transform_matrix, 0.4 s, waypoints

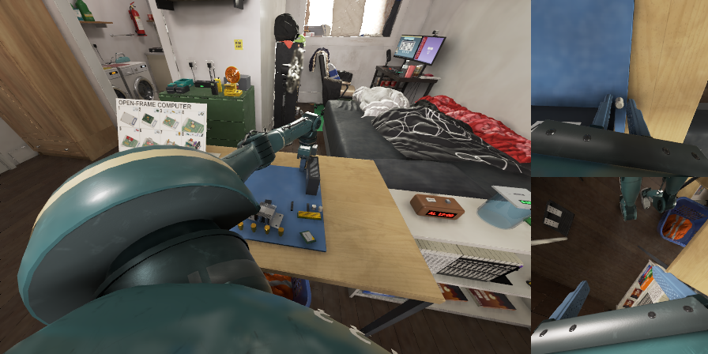R 329 -268 295, 1 1 -100, 0 100 1, 110. L 560 514 23, 0 0 -100, 81 59 0, 26. Base. Head 57 40. Camera 75 71 497, 42 64 -64, 84 -54 0
right matrix: -1.000 0.002 0.010 0.329 0.002 1.000 0.007 -0.268 -0.010 0.007 -1.000 0.295; gripper: 0.110
left matrix: -0.592 0.806 -0.005 0.560 0.806 0.592 -0.001 0.514 0.002 -0.004 -1.000 0.023; gripper: 0.026
base: 0.000 0.000 0.000
head: 0.997 0.698

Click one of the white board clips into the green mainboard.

right matrix: -1.000 0.001 0.009 0.329 0.002 1.000 0.007 -0.268 -0.009 0.007 -1.000 0.295
left matrix: -0.592 0.806 -0.005 0.560 0.806 0.592 -0.001 0.515 0.002 -0.004 -1.000 0.023; gripper: 0.000
